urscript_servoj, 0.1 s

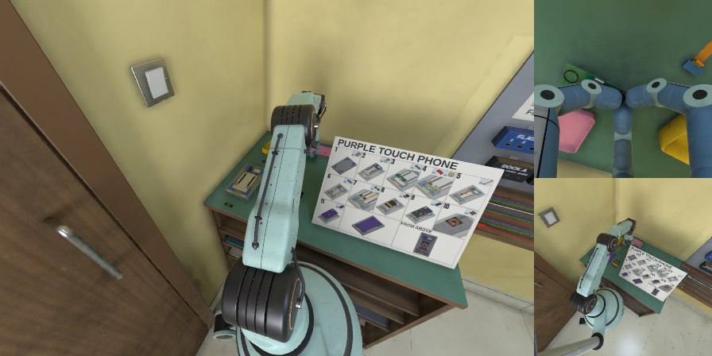R joints 114 64 50 11 71 -87, -308 -624 21, 0 -1 -100, 86 -52 0, 6, tips 0 -10 133, 10 6 133, -10 6 133. Torso joints 143. Base. Head -97 43. Camera -26 127 599, -9 -73 -68, -99 13 0
servoj([1.9955, 1.1086, 0.8792, 0.1963, 1.2384, -1.5228])
rq_move(244)
set_thumb([0.000, -0.010, 0.133])
set_index([0.010, 0.006, 0.133])
set_middle([-0.010, 0.006, 0.133])
set_torso([0.143])
set_base([0.000, 0.000, 0.0000])
set_head([-1.6976, 0.7485])

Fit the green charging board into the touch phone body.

servoj([1.9821, 1.0399, 0.9720, 0.1989, 1.2126, -1.5150])
rq_move(255)
set_thumb([0.000, -0.007, 0.130])
set_index([0.005, 0.003, 0.129])
set_middle([-0.005, 0.003, 0.130])
set_base([0.000, 0.000, -0.0001])
